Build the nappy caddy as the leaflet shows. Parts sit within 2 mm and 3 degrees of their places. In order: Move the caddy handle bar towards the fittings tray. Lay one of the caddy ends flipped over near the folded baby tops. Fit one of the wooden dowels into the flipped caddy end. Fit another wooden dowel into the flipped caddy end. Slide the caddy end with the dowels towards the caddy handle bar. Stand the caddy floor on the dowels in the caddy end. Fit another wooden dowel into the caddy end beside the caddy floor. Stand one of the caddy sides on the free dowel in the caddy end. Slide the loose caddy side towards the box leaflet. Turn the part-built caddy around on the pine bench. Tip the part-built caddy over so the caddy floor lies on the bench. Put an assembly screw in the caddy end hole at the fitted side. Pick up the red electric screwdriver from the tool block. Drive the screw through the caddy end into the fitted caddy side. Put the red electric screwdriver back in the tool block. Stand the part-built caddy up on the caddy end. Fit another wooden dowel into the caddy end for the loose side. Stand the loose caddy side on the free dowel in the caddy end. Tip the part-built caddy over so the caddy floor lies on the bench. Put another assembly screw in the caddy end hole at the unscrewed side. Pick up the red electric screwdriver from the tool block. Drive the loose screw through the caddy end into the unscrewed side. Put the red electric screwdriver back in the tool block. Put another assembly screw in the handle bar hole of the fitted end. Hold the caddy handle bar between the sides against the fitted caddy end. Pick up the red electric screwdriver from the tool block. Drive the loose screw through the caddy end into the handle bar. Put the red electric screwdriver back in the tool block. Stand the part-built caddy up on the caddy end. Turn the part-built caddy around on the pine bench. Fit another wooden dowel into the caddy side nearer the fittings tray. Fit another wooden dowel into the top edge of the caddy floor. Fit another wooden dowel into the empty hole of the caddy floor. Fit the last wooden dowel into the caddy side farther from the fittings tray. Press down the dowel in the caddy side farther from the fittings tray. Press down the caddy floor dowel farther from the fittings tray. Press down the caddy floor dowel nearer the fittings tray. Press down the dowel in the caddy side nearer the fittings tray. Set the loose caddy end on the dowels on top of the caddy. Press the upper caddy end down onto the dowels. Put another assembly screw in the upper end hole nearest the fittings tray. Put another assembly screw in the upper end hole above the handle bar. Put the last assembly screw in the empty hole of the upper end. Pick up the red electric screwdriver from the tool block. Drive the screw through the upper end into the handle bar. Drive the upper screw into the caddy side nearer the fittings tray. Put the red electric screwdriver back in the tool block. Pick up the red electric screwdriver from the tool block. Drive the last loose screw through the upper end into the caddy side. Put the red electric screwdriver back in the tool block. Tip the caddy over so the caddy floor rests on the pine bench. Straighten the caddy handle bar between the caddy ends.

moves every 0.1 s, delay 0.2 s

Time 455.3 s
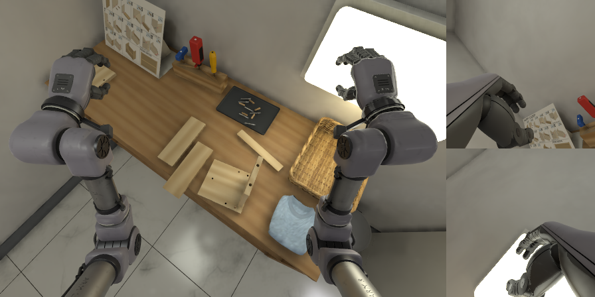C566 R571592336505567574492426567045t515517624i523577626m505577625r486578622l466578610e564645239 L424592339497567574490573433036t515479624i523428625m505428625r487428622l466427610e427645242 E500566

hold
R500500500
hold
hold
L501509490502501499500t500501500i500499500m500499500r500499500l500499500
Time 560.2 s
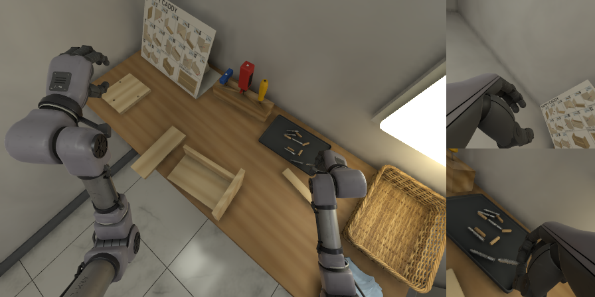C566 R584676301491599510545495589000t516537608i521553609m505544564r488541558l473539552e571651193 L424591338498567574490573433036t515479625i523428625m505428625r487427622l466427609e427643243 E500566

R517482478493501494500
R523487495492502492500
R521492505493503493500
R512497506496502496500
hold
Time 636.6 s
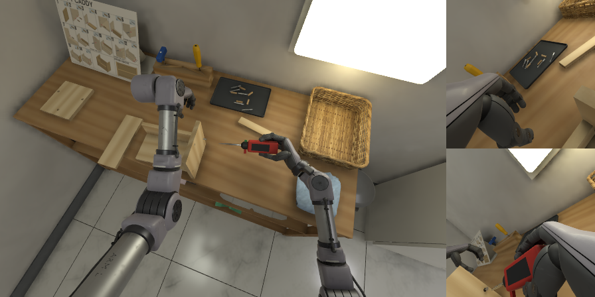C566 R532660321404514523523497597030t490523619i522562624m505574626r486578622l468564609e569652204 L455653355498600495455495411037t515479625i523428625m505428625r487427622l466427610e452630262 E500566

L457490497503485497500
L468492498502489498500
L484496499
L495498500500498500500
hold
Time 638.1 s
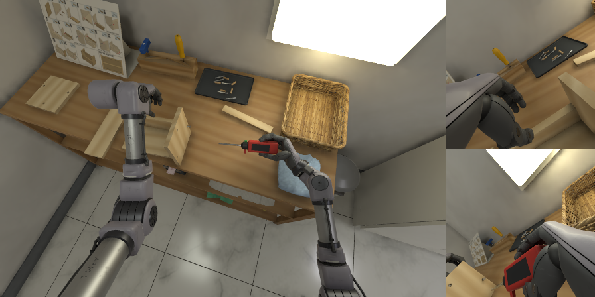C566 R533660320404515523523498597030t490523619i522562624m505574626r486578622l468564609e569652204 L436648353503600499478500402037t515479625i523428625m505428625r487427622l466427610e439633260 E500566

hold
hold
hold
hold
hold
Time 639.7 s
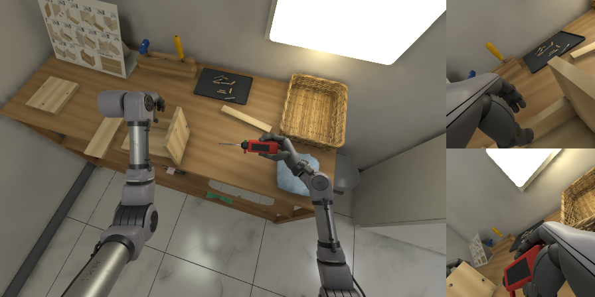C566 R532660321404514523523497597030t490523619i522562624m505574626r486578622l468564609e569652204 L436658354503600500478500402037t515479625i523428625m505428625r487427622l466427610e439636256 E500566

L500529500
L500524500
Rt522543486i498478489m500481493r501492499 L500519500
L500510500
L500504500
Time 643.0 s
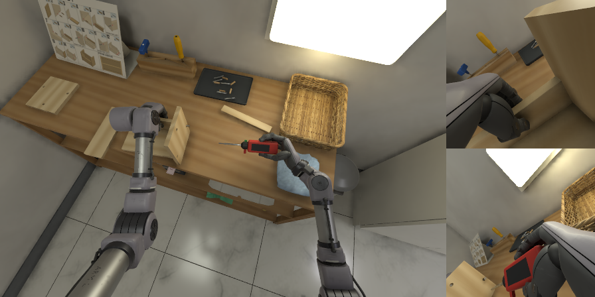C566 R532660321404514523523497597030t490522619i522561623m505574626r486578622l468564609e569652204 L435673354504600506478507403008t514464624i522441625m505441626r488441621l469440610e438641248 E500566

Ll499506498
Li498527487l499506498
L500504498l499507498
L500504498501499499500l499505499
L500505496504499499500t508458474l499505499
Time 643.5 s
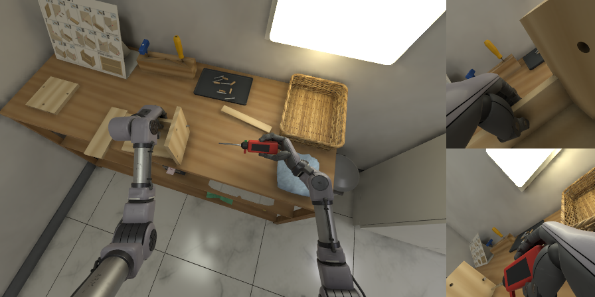C566 R532660321404514523523497597030t490522619i522561623m505574626r486578622l468564609e569652204 L435673353506599514478515404008t515463624i522440625m505440626r488440622l469439609e437643245 E500566

L499507494508499498500l499505499
L499508493511499498500l499505499
L499508493511499498500l499506499
L500508494507498499500t507459476m500518491l500507498
Lt507460476i498529486r501510496l500508498
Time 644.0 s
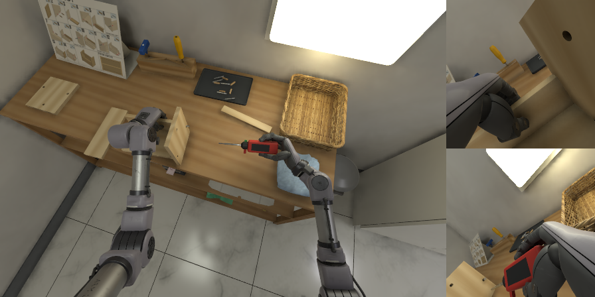C566 R532660321404514523523497597030t490522619i522561623m505574626r486578622l468564609e569652204 L435673353509596527478528407008t515462623i522438626m505439627r488438622l468436610e436646238 E500566

Ll500508498
Ll500507498
L500507496502499500500t507461477l500507498
L500509494505499499500
L500510493509498498500l500506499
L500511492511498498500
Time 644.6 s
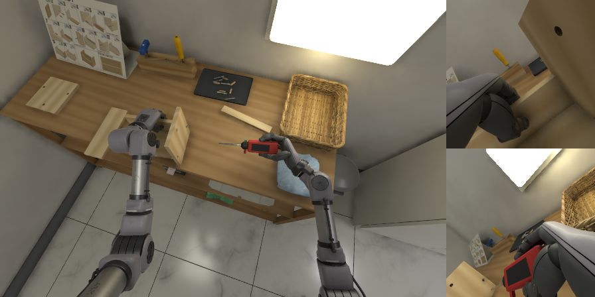C566 R532660321404514523523497597030t490522619i522561623m505574626r486578622l468564609e569652204 L435673352509595530479531407008t515462623i522438626m505439627r488438622l468435609e435647236 E500566

L500512491511498498500
L500512492508498498500
Lt507458475i498529487m500517492r501509497l500504499
L502511494504499499500
hold
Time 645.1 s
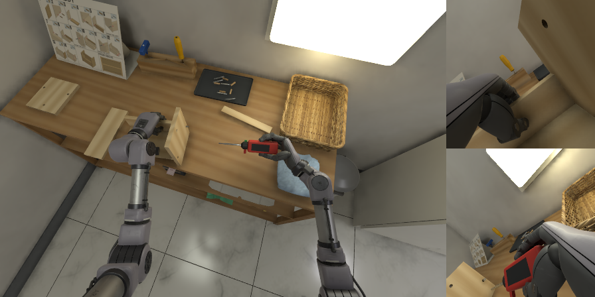C566 R532660321404514523523497597030t490522619i522561623m505574626r486578622l468564609e569652204 L434674352512591541481542411009t515462622i522437626m505439627r488438622l468433610e434649231 E500566

Lt507459475m500517491l500503499
L502510494502499500500
L503509496498500500500
Rt522543486r502493499 L503508499494500501500
L503507500491500502500
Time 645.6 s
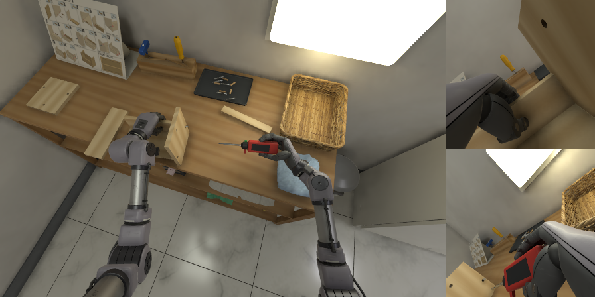C566 R532660321404514523523497597030t490522619i522561623m505574626r486578622l468564609e569652204 L434674351511591540481541411009t515461622i522436626m505438627r488437623l467431609e434649232 E500566

L504506502489500502500
L504505503488500502500
L504504504487500503500
L504503505487500503500
L504502506486500502500
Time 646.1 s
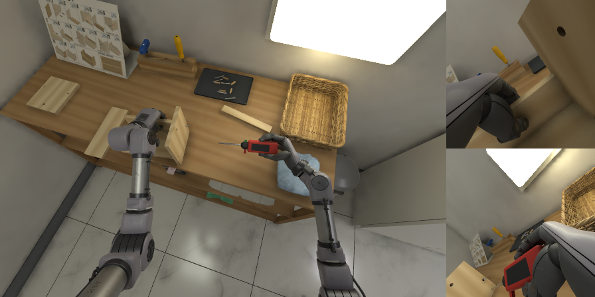C566 R532660321404514523523497597030t490522620i522561623m505574626r486578622l468564609e569652204 L434673352507597522479523405009t514462623i522439625m505439626r488439622l468434609e437645242 E500566

L504500506487501502500t508457474i498525489m500515494r500506498
L504499506488501502500
L503500504492500502500t509454471i498523490m500513495
hold
L501500500
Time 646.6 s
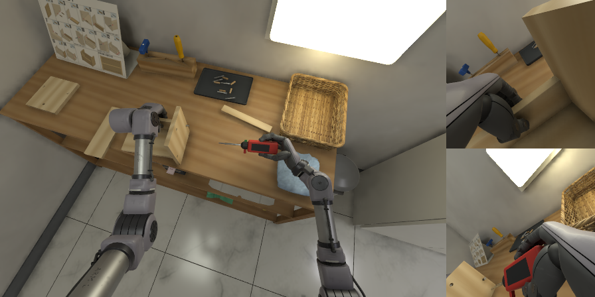C566 R532660321404514523523497597030t490522620i522561623m505574626r486578622l468564609e569652204 L435673354503600501478501402009t514465624i521441625m505441625r488441622l468435609e439638253 E500566

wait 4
L501501500t509453470i498522490
hold
hold
Lt504473489i499512496m500506498r500502499
Lt500501500i500501500m500501500r500501500
L501501500i500499500m500499500r500499500l500499500
L501501500
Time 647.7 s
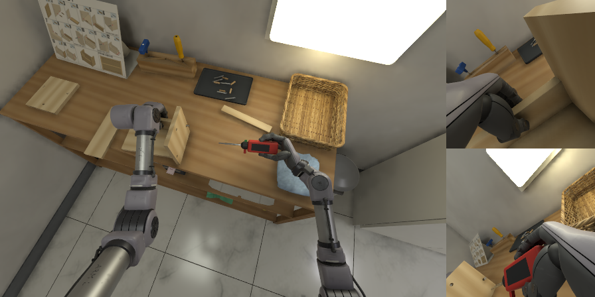C566 R532660321404514523523497597030t490522620i522561623m505574626r486578622l468564609e569652204 L435673354502600500478500402010t514466624i522441625m505441626r488440622l468435609e439638253 E500566

Lt500499500i500499500m500499500r500498500l500498500
Lt500500499i500499500m500499500l500498500
Lt501504499i500495499m500495499r500495500l499495500
Lt501509499i501490499m500492499r499493500l498491501
Lt501511500i501489500m500490499r499490500l498489501
Lt501509501i501491501m500492500r499492500l498491500
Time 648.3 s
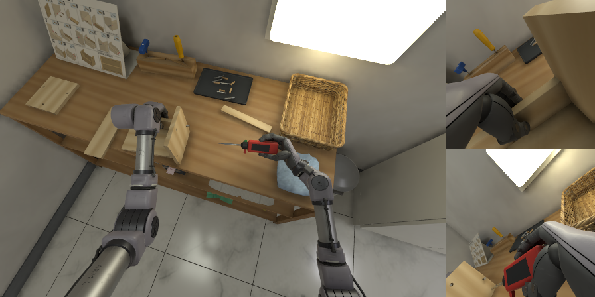C566 R532660321404514523523497597030t490522620i522561623m505574626r486578622l468564609e569652204 L436673354502600499478500402017t514469624i522437625m505437625r488436622l467431609e439638253 E500566

Lt501504501i500497501
Ll500499500
Ll500501500
Ll501502500
Ll501503500
hold
Ll501503500
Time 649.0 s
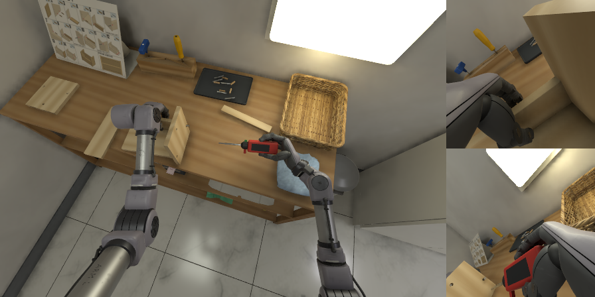C566 R532660321404514523523497597030t490522620i522561623m505574626r486578622l468564609e569652204 L436673354502600499478500402036t515479624i523428626m505427625r487427622l466424609e439638253 E500566

hold
Ll501503500
hold
L499499500
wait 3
L501490501
L500479501
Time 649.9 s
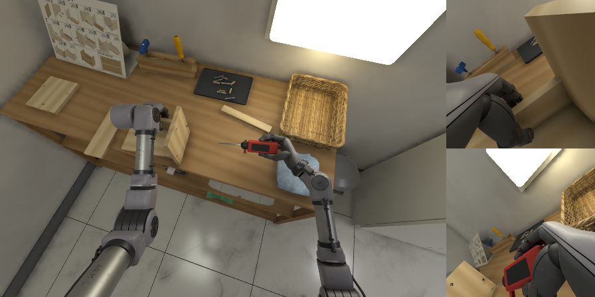C566 R532660321404514523523497597030t490522620i522561623m505574626r486578622l468564609e569652204 L435673354502600499478500402036t515479624i523428626m505427625r487427622l466427609e439638253 E500566

L500471501
L500471500
L500475500
L500481501
L500490501
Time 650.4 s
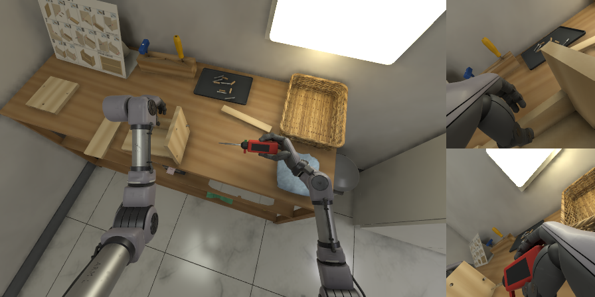C566 R532660321404514523523497597030t490522620i522561623m505574626r486578622l468564609e569652204 L435661354502600500478500402036t515479624i523428626m505427625r487427622l466427609e439636256 E500566

hold
hold
R507483501503502495500 L500499500
R513466503506504490500 L500497500
R519449504510505485500 L501496500
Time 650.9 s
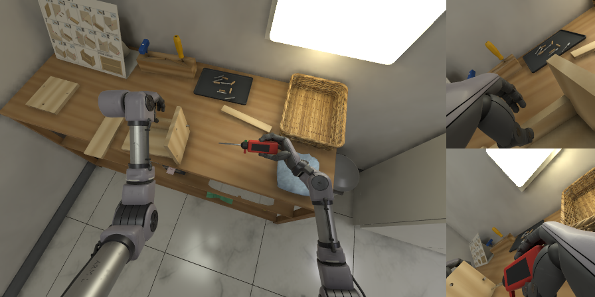C566 R533658321404516524523496597030t490522620i522561623m505574626r486578622l468564609e569652204 L435658354502600499478500402036t515479624i523428626m505427625r487427622l466427609e439635256 E500566

R521443505511506482500 L501496500
R522436505513507481500 L500496500
R522435505513508481500 L500495500
R521437505513508482500 L500495501
R521437506513507481500 L500494501
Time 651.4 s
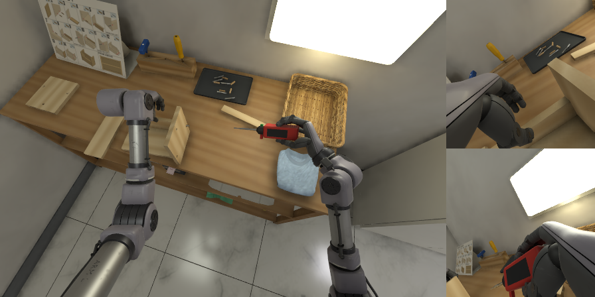C566 R544630323416539539528470591030t491522620i522561623m505574626r486578622l468564609e576650206 L435656354502600499478500402036t515479624i523428626m505427625r487427622l466427609e439635257 E500566

R521438506513507481500 L500494501
R521436506513507481500 L500494500
R521437505513508481500 L500494500
R521439505513508481500 L500495500
R520439505513507481500 L500495500
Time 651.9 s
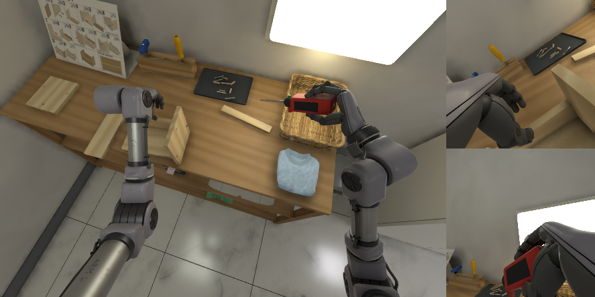C566 R556599326439553558524442578030t491522620i522561623m505573626r487577622l468564609e587644219 L435653354502600499478500402036t515479624i523428626m505427625r487427622l466427609e439634258 E500566

R521438506513507481500 L500495500
R521440506512507482500 L501495501
R521439505513508481500 L500496501
R520439505513508481500 L500496500
R520440505513508481500 L500496500
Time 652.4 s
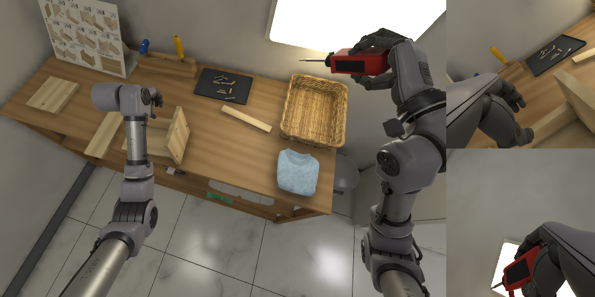C566 R567568329466555576510421561031t491522620i522561623m505573626r487577622l468564609e595632238 L435651354502600499478500402036t515479624i523428626m505427625r487427622l466427609e439634259 E500566

R521439506513507481500 L500496500
R521442506512507481500t520545485m501482494r502493499 L500497501
R520444505512507482500 L500497500
R516453504510506485500
R513462503508505488500 L500498500
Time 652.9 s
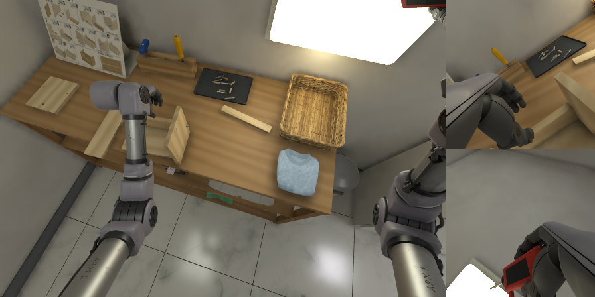C566 R579538332494544589488411544031t491521620i522561623m505573626r487577622l468564609e597616255 L435649354502600499478500402036t515479624i523428626m505427625r487427622l466427609e439633259 E500566

R509474503506504491500 L500498501
R505485501504502495500
L500499500
R500499500
hold
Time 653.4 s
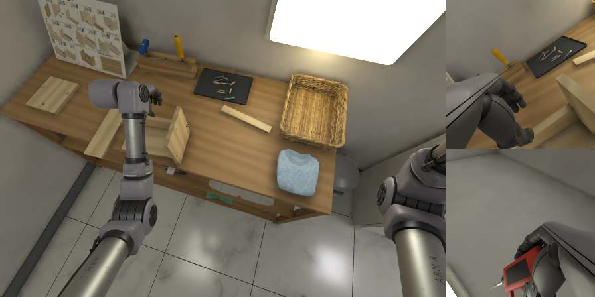C566 R584526334504537593478410537031t491521620i522561623m505573626r487577622l468564609e596609262 L435648354502600499478500402036t515479624i523428626m505427625r487427622l466427609e439633259 E500566

hold
Rt519545485r502493499 B501500504
Rr502493499 B503499511
Ri498478489r502493499 B506498521
Rr502493499 B509498530
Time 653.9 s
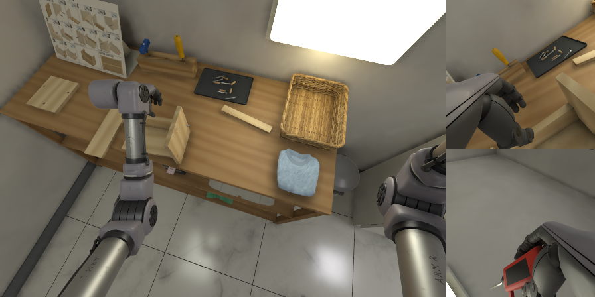C566 R584526334504537593478410537030t490522620i522561623m505573626r487577622l468564609e596609262 L435648354502600499478500402036t515479624i523428626m505427625r487427622l466427609e439633260 E500566

Rr502493499 B511497538
Rr502493499 B513497545
Rr502493499 B514496552
Rr502493499 B516496560
Rr502493499 B518495566
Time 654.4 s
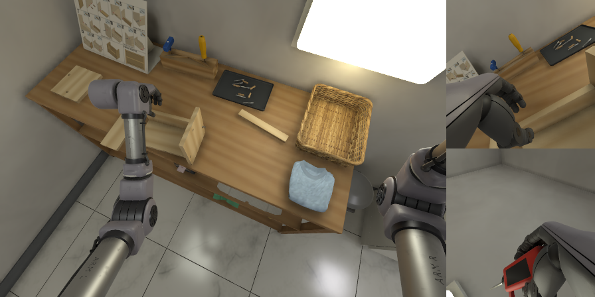C566 R584526334504537593478410537030t490522620i522561623m505573626r487577622l468564609e596609262 L435648354502600499478500402036t515479624i523428626m505427625r487427622l466427609e439633259 E500566

Rr502493499 B520495571
Rr502493499 B522495576
Rr502493499 B523495581
Rr502493499 B524495583
Rr502493499 B524495585
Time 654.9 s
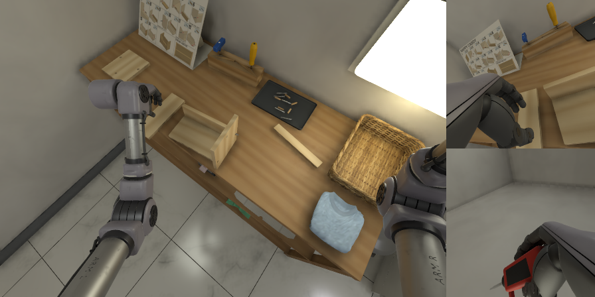C566 R584526334504537593478410537030t490522620i522561623m505573626r487577622l468564609e596609262 L435648354502600499478500402036t515479624i523428626m505427625r487427622l466427609e439633259 E500566

Rr502493499 B524495588
Rr502493499 B525494589
Rr502493499 B525494588
Rr502493499 B524494587
Rr502493499 B523495584
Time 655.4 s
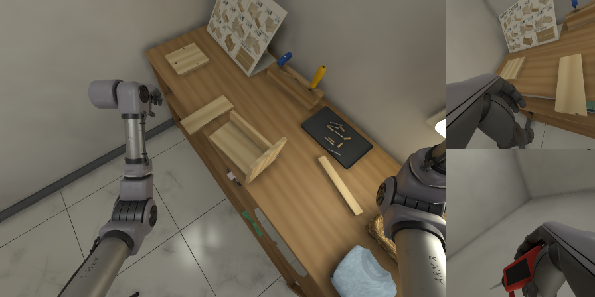C566 R583526334504537593478410537030t490522620i522561623m505573626r487577622l468564609e596609262 L435648354502600499478500402036t515479624i523428626m505427625r487427622l466427609e439633259 E500566

Rr502493499 B523495582
Rr502493499 B522495578
Rr502493499 B521495574
Rr502493499 B519496569
Rr502493499 B517496561
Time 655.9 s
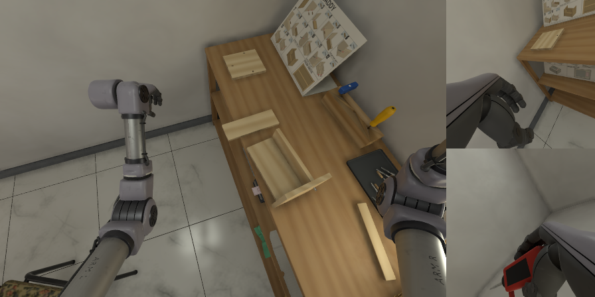C566 R584526334504537593478410537030t490522620i522561623m505573626r487577622l468564609e596609262 L435648354502600500478500402036t515479624i523428626m505427625r487427622l466427609e439633259 E500566

Rr502493499 B515496553
B513496546
B511497540
B509498531
B506498523
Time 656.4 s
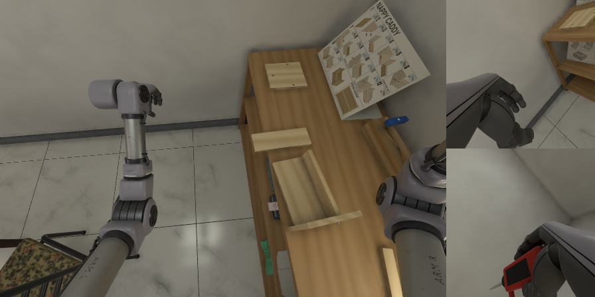C566 R584526334504537593478410537030t490522620i522561623m505573626r487577622l468564609e596609262 L435648354502600499478500402036t515479624i523428626m505427625r487427622l466427609e439633259 E500566

B504499514
hold
hold
hold
hold
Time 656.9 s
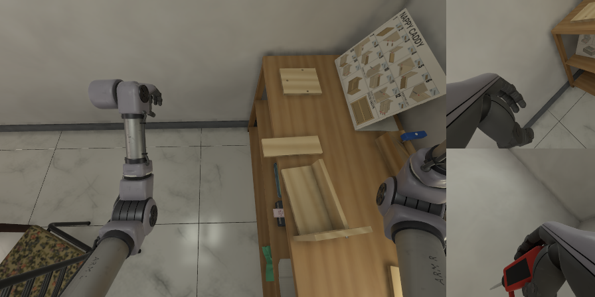C566 R584526334504537593478410537030t490522620i522561623m505573626r487577622l468564609e596609262 L435648354502600499478500402036t515479624i523428626m505427625r487427622l466427609e439633259 E500566

hold
R503499500500501500500 L500499500
R516497498499505503500 L500496499501500500500
R533496495497511507500 L499492498502500500500
R549498493496518511500 L499486497504499500500
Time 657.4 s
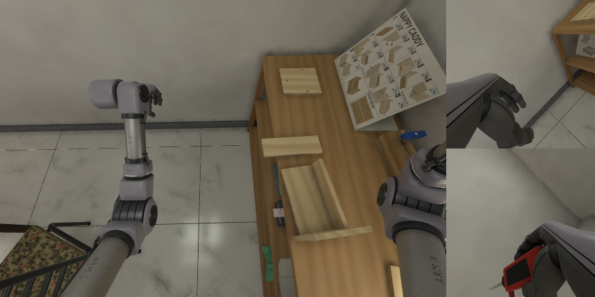C566 R586526333506537593480409538030t490522620i522561623m505573626r487577622l468564609e597608261 L435648354502600500478500402036t515479624i523428626m505427625r487427622l466427609e439633259 E500566

R558501492495522514500 L499483497505499500500
R560506491494525516500 L497479496506499500500
R560509491494526517500 L497477495507499500500
R556514491494526516500 L496476494507499500500
R554517492494526516500 L496476494507499500500
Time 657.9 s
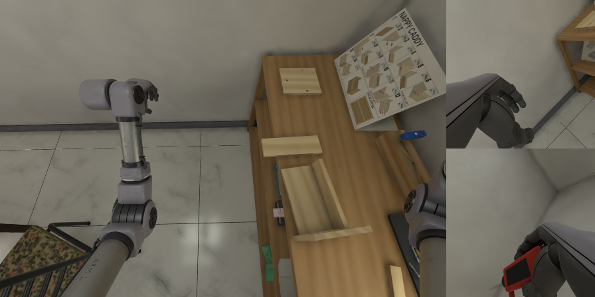C566 R614528328528549582519413546030t490522620i522561623m505573626r487577622l468564609e607603256 L434638352502600510480510403036t515479624i523428626m505427625r487427622l466427609e439635258 E500566

R552521492493527516500 L496474494508499500500
R550524492493527517500 L496473494509499500500
R546528492494526517500 L496473493509499500500
R543531492494526516500 L496474492509498500500
R540535492493526516500 L496474492509498500500
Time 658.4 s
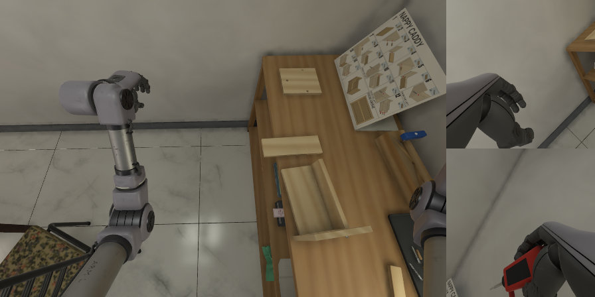C566 R641540323542568560562430535030t490522620i522561623m505573626r487577622l468564609e607601257 L432625350502597524482524405036t515479624i523428626m505427625r487427622l466427609e437636256 E500566

R538539493493526516500 L496473493510498500500
R535544493493526516500 L495473492511499500500
R532547493493526516500 L495475491511499501500
R529551493493526517500 L495475491511498501500
R527554493493526517500 L495474491512498500500
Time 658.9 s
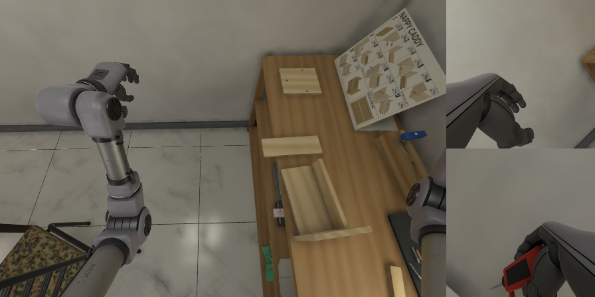C566 R660562318541585532589455506030t490522620i522561623m505573626r487577622l468564609e605601259 L429611346501591542484541410036t515479624i523428626m505427625r487427622l466427609e434638253 E500566

R524556493494525516500 L495475491512498500500
R521558493494524515500 L494476490512498500500
R518557493494522514500 L495479491512498500500
R515553494494521514500 L495482492512498500500
R511552494495519512500t522544485r502493499 L496486493510499500500
